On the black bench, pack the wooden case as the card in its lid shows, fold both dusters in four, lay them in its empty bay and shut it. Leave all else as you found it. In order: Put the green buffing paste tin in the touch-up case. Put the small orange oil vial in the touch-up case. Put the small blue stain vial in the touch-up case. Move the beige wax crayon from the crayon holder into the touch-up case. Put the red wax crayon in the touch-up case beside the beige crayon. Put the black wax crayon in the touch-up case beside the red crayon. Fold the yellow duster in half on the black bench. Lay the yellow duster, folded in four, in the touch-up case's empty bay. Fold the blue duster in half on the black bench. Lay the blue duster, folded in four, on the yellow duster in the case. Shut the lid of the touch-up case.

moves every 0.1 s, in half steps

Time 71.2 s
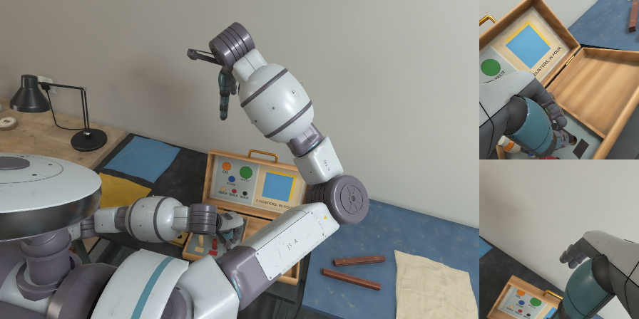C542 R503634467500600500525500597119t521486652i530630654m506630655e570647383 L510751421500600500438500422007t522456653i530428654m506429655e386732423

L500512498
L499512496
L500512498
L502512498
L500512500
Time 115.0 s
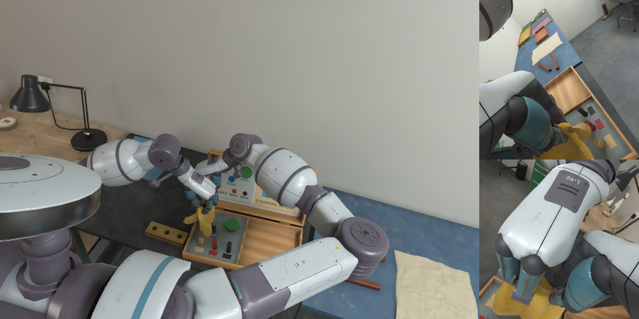C542 R490720448498600492403500523000t522545654i531563655m506563653e582664362 L487720432502600508403500523000t520452654i529432655m506435655e354708440

R617500474e535492424 L615500474
R617500474e529492427 L615500474
R617502474e526492430 L613502475
R611510475e521496437 L609510474
R604522479e516500446 L603524477
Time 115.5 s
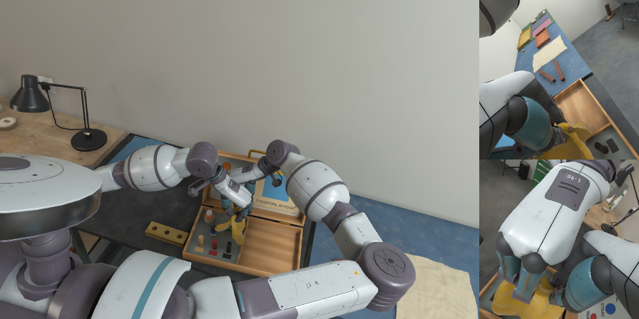C542 R519721441498600492403499523000t522545654i531563655m506563653e590663343 L515721426502600508403500523000t520452654i529432655m506435655e383708441

R590540481e512506455 L590544479
R574558484e508512466 L572560484
R557572487e504518477 L555574488
R543576492e500520488 L541580492
R537576493e499520492 L535580493
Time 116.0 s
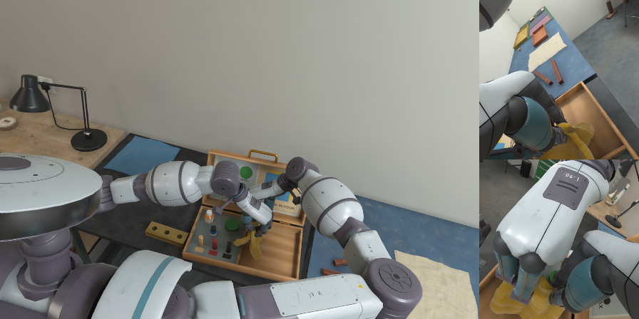C542 R535737438498600491403500523000t522545654i531563655m506563653e591666335 L531736422502600508403500523000t520452654i529432655m506435655e397713436

R541572492e499518492 L537578493
R547566489e500516490 L545572490
R551560489e500514488 L551564489
R553556488e500512490 L549560489
R549552491 L547556489e535508481
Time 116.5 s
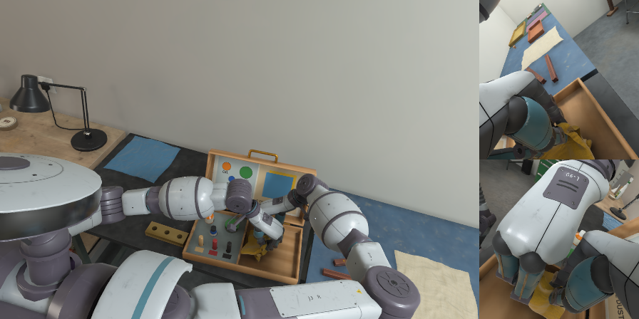C542 R547752435498600491403500523000t522545654i531563655m506563653e591670333 L543752419502600508403500523000t520452654i529432655m506435655e406718430

R545550492 L543556490e532492496
R541546492 L539550493e528476507
R539538491 L535542493e527468511
R535528491 L531532494e525464512
R527518493 L524520496e520470510
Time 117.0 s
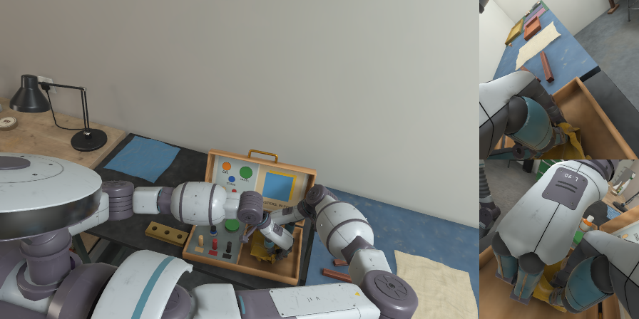C542 R556762433498600491403500522000t522545654i531563655m506563653e591673332 L553762417502600509403500523000t520452654i529432655m506435655e414712430

L510512498
hold
hold
hold
hold
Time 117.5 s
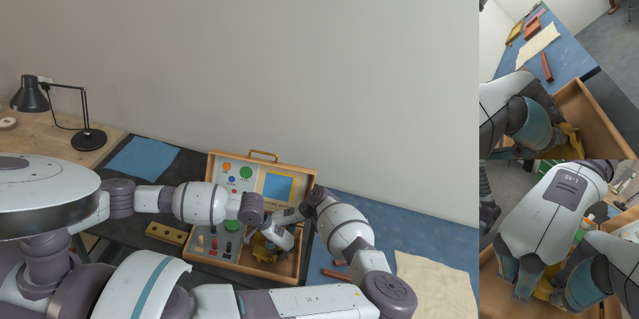C542 R557763433498600491403500522000t522545654i531563655m506563653e591673331 L554763417502600508403500523000t520452654i529432655m506435655e415710431

hold
R502502502t503534486i497478490 L502502500e503490504
R502502502t502525490i498487494m500499498 Lt503478491i500512494m500506496e504482509
R504502501t500508496i499502498m500508500 L502502500t502496497i500500498m499496498e504478511
R504504499t499495499i499512500m500513502 L502506500t501508499i500492500m499489499e504482509
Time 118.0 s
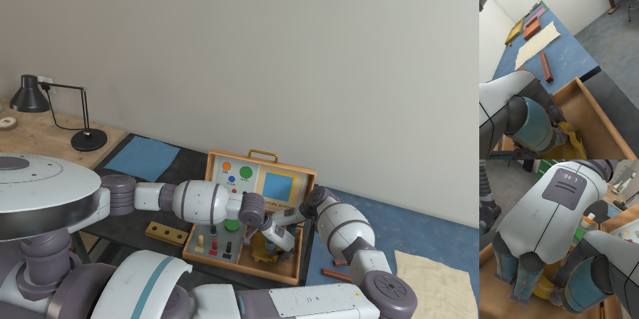C542 R558763433498600491403500522000t522547653i531567655m506568653e591673332 L554763417502600509403500523000t521451653i530431654m506433654e416708432

R508502499t499491500i499516501m500513502 L508504499t501511500i500491500m500488500e509486504
R513502495t500489500i499512499m499510501 L514502497t501512501i500491501m500490501
R521502494t500495500i500504499m500503500 L523502494t500505501i500496501m500496501
R529500493t500499500i500498499 L529500493i500500501
R531500494 L533498492i500501500m500501500
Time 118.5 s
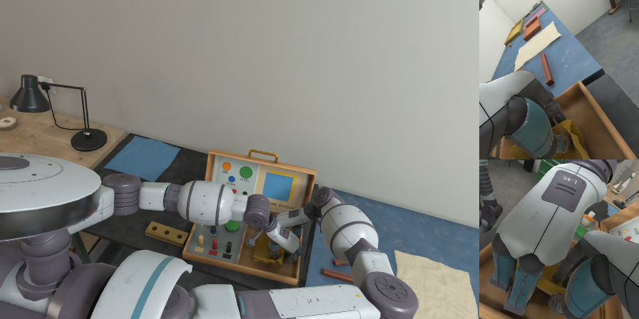C542 R563763432498600492403500522020t521538653i530578655m506578655e591673331 L559764416502600508403500523020t521462653i530422655m506422655e420706432

R529498493t500502500i499500500 L527498493t500499500
R517486495t501506499i500498499m500498499 L518486497
R508472499t501510498i500495499m500497499 L506470499
R500458500i500495499 L500456502
R498456500 L498456500e502462520
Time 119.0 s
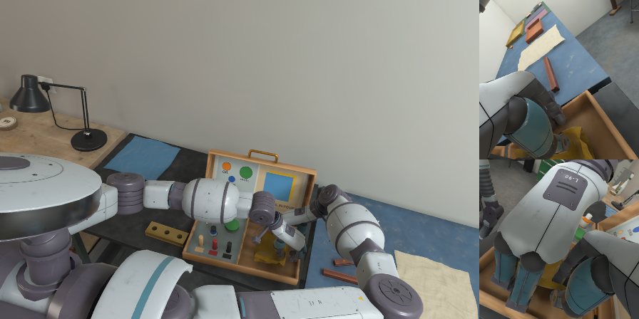C542 R566757431498600492403500522007t522547651i530573654m506575654e592671329 L562757415502600508403500523018t521461653i530423655m506423655e423703431

R498468500t500501500i500499500m500499500 L500470500e503464518
Rt500498500i500501500
Rt499497501
Rt499497501i500502500
Rt500497501i500502501
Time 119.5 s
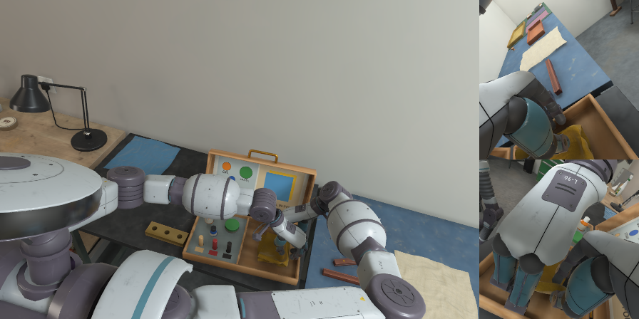C542 R566755431498600491403500522010t522544652i530575654m506575654e592670328 L562755415502600508403500523018t521461653i530423655m506423655e424699433

hold
Rt500495501i500502501m500503501
hold
L500500500
hold
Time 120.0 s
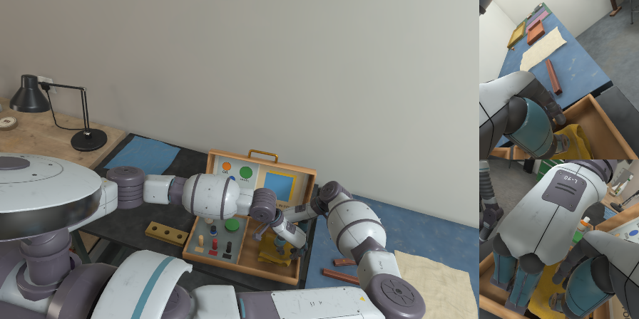C542 R566755431498600491403500522017t521539653i530577655m506577654e592670328 L562755415502600508403500523018t521461653i530423655m506423655e424699433

R498492500t500497500i500503500m500503500 L494490501500498500500t500503500i500497500m500496500
R496476501500504500500t500493500i500506500m500506500 L482474503500496500500t500507500i500493500m500493500
R490456502502508500500t500490500i500509500m500509500 L467454508500492500500t500510500i500490500m500490500e468476526
R482440503502514500500t500489500i500511500m500510500 L451440511500488500500t500511500i500489500m500489500e454460539
R469438506500520500500t500489500i500511500m500511500 L432440515498484500500t500511500i500489500m500489500e437462542
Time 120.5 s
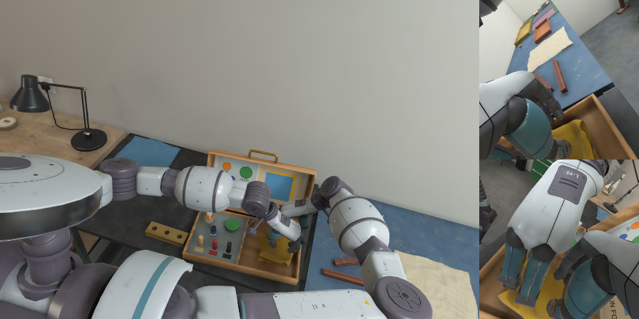C542 R563745432498600493404500529039t521528653i530588655m506588655e593668325 L555745417502600509401501516041t521472653i530411655m506411655e418695438

R454450506500524500500t500489500i500511500m500511500 L413452516498480500500t500511500i500489500m500489500e420480539
R443468509500528500500t500490500i500509500m500510500 L400468521496474501500t500509500i500492500m500492500e407498534
R435482512502532500500i500506500 L392482522496472501500t500506500i500495500e397508527
R433490512502534498500 L389490525498470500500e394510522
R431494511502534498500 L386494523498470500500e393512514
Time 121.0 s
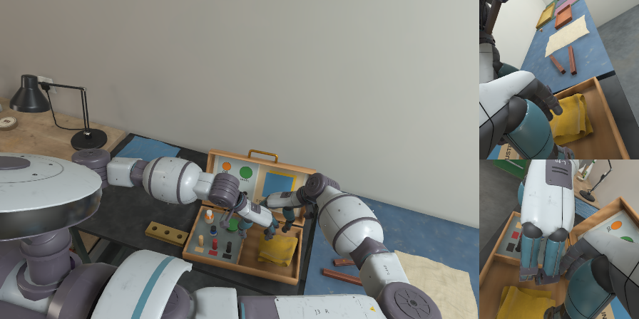C542 R548739434498600493415502553061t521517653i530599655m506599655e594664320 L529739422501600508400502493061t521483653i530401655m505401655e395693446

R429494511502534500500 L386494523496470501500e392512510
R429492511504534499500 L384494524496470501500e393510506
R429494511502534500500 L385496526498470500500e394508501
R427494514502534500500 L387496525498470502500e393506495
R428494517502534500500 L387496529498472502500e395502491
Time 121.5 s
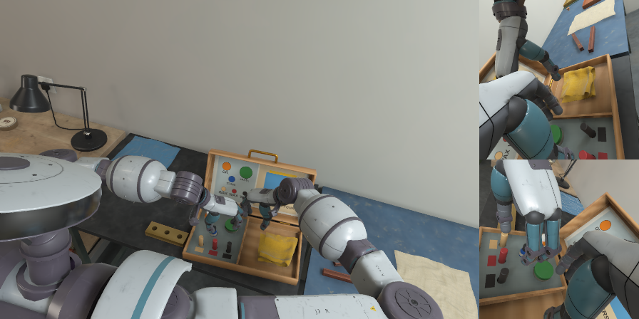C542 R530737438497600495435502576062t521517653i530599655m506600655e594663320 L501737428501600506405502467062t521483653i530401655m506401655e367696447

R424496518502534498500 L388498533496472501500e394500487
R422500519502532498500 L389500535496472501500e394500485
R421496523504532497500 L389498539498470500500e395496481
R420498527504532499500 L390500543498472502500
R418500530502532500500e486516566 L393502546498472502500
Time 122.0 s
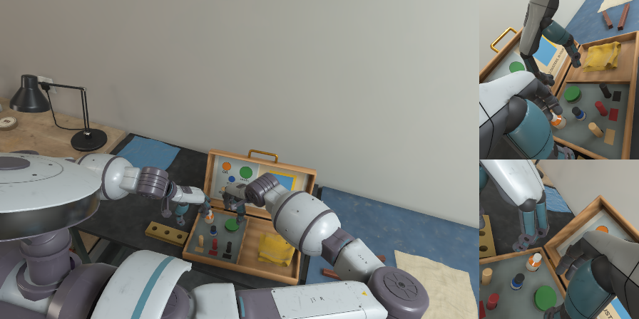C542 R511737443498600497458501591062t521517653i530599655m506600655e593665330 L473737437500600504416502445062t521483653i530401655m506401655e340696442

R416502532502532500500e480520577 L395502550498474500500
R415502534502532498500e475524586 L396504552498474500500
R413506535502530498500e468534591 L396506556498474500500
R414506538502528498500e461536597 L399504559498474500500
R414506542502528498500e454536600 L402506563498476500500
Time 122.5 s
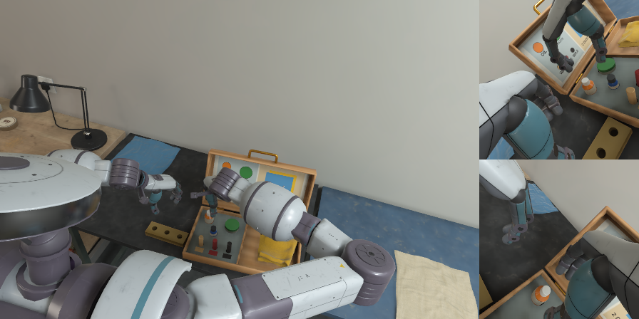C542 R490738452498600499483501599062t521517653i530599655m506600655e586672351 L447738451500600502431501428062t521483653i530401655m506401655e315692433

R417508546502526498500e446534604 L404508565498478500500
R420510551502524498500e440534603 L408508572498478500500
R423512557500522498500e435532600 L411510578498480500500
R426512563500520500500e430528594 L418512582500482500500
R429512568502518500500e429524588 L422512586500484500500
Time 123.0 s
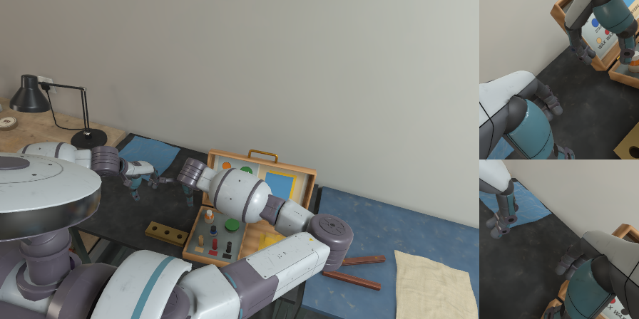C542 R470740466499600499503501600062t521517653i530599655m506600655e570680376 L425740469500600501444500417062t521483653i530401655m506401655e298686423

R434514571502514498500e428522583 L427514589500486500500
R439516574502512498500e425520577 L432516592500490500500
R442516580502510500500e426516571 L437516597502492500500
R446518583502508500500e427514565 L441518600500492500500
R451520586502506500500e426512561 L446520602500494500500
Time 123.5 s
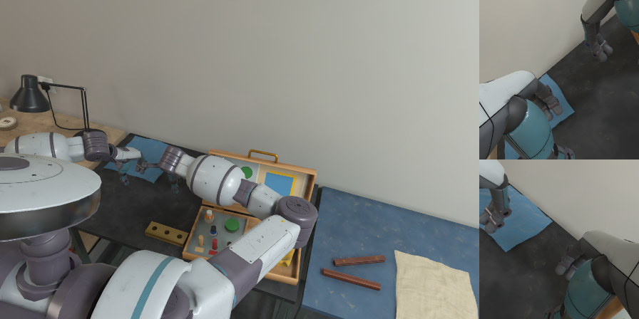C542 R455744486500600499512501599062t521517653i530599655m506600655e552684395 L408745493500600499451499413062t521483653i530401655m506401655e292682419

R454518590502504500500e427510556 L452516604502496500500
R456520590502504500500e426508552 L452518604502496500500
R456522590e424508549 L454520604
R458520591502502500500e421506545 L455520606502496500500
R458520591502502500500e419506544 L455520606
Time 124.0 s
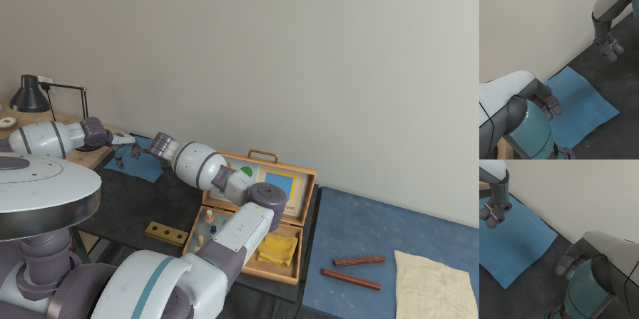C542 R444749508500600499515501599062t521517653i530599655m506600655e532686409 L397749519500600499454499411062t521483653i530401655m506401655e296682423

R458524589502504500500e414506542 L454522604502496500500
R458522589e412504539 L454522604
R459524587e411504535 L457522599
R462530582502502502500e410506529 L460530593502498502500
R467540573 L465538584
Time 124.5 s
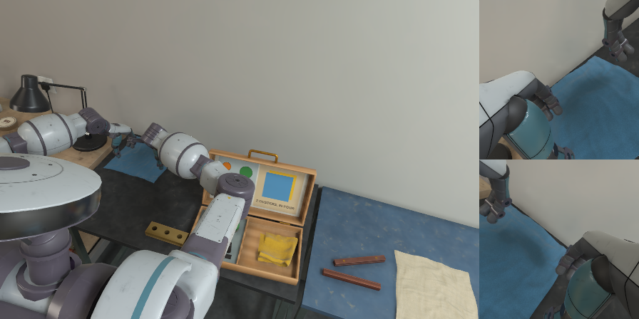C542 R434756530500600499518501598062t521517653i530599655m506600655e510687419 L386756544500600499455499411062t521483653i530401655m506401655e305684429

R470540567 L470540577
R476542555504500499500 L473540564
R481536542 L481536548
R489524528 L487524531
L496512513
